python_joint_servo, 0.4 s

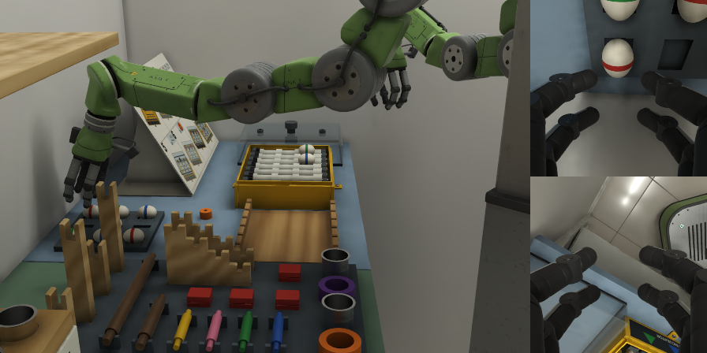R joints 20 -25 93 47 116 152 -70, 450 -331 988, 0 0 -100, -97 24 0, 34, tips 18 -25 147, 18 25 147, -18 25 147, -18 -25 146. L joints 22 24 41 32 22 -95 -40, 644 457 902, 24 22 -95, -68 73 0, 35, tips 19 25 147, 18 -25 146, -18 -25 146, -18 25 147. Torso joints 744. Base. Camera -457 1001 1363, 67 -65 -34, -70 -71 -2
right.servo_j([0.348, -0.434, 1.616, 0.816, 2.027, 2.656, -1.219])
right.gripper.move(0.034)
right.move_thumb(0.018, -0.025, 0.147)
right.move_index(0.018, 0.025, 0.147)
right.move_middle(-0.018, 0.025, 0.147)
right.move_ring(-0.018, -0.025, 0.146)
left.servo_j([0.386, 0.416, 0.718, 0.564, 0.386, -1.663, -0.703])
left.gripper.move(0.035)
left.move_thumb(0.019, 0.025, 0.147)
left.move_index(0.018, -0.025, 0.146)
left.move_middle(-0.018, -0.025, 0.146)
left.move_ring(-0.018, 0.025, 0.147)
torso.move(0.744)
base.move(0.000, 0.000, 0.000)

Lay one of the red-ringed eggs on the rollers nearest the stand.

right.servo_j([0.348, -0.434, 1.615, 0.816, 2.027, 2.656, -1.219])
right.move_middle(-0.018, 0.025, 0.146)
left.servo_j([0.384, 0.427, 0.676, 0.554, 0.365, -1.607, -0.710])
